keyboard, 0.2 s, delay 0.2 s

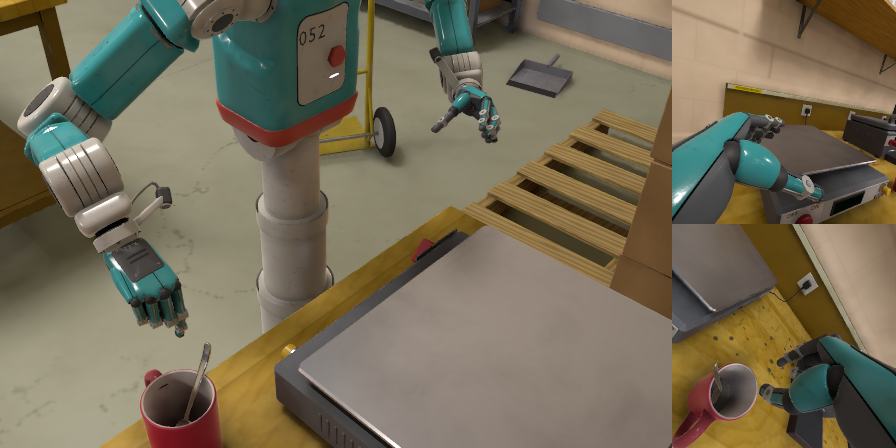R -163 514 506, 10 99 -7, 69 -12 -71, 14, tips 10 14 82, 10 47 83, 4 29 49, -6 26 43, -14 26 39. L 171 500 860, -53 28 -80, -72 34 60, 63, tips 10 8 81, 14 -69 82, 3 -70 83, -8 -70 80, -19 -69 68. Camera 708, 0 61 79, 100 0 0

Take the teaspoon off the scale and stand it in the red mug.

esc
